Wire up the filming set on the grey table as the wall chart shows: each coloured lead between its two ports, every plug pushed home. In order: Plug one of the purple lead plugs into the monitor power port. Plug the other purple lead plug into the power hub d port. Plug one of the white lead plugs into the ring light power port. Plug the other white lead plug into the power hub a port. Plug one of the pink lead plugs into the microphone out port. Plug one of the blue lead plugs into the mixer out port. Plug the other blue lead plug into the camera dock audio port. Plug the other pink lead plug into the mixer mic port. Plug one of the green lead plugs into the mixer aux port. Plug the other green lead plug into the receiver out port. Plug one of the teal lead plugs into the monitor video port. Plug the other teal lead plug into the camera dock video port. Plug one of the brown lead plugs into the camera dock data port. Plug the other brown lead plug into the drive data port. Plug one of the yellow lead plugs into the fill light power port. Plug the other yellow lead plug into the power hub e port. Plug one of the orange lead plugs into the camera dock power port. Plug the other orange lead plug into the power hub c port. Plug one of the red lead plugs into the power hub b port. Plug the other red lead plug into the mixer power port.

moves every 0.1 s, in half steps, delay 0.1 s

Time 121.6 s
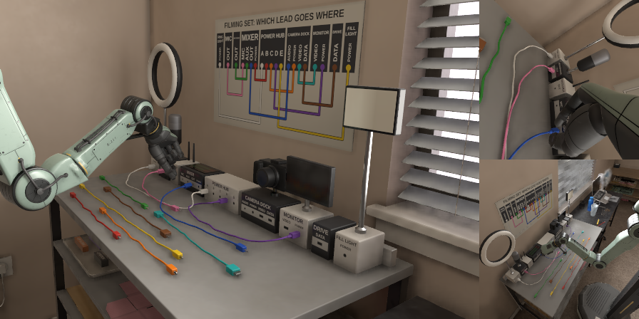C512 R450583578542590508493494600006t519539649i521574650m508552589r487549580e383570486

R504504499503466490500
R506504500504466490500
R507504502504466490500
R509504501504466490500
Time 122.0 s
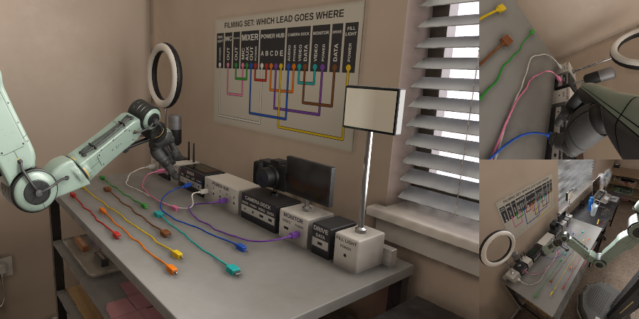C512 R451584579545587520470494595006t519539649i521574650m508552589r487549580e384570484

R510504503505468491500
R512504504506472493500
R520508512503482497500
R524512516
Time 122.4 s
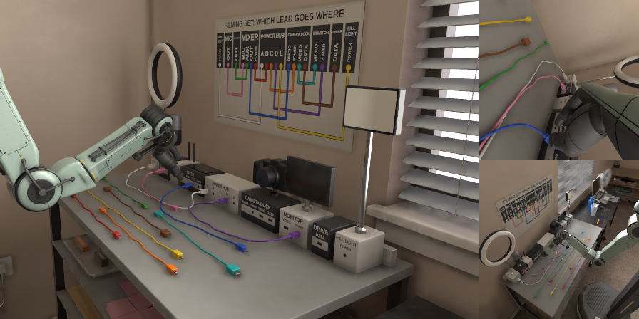C512 R453584580545582535447493585006t519539649i521574650m508552589r487549580e388570484

R516508513500498500500
hold
R500500500
hold
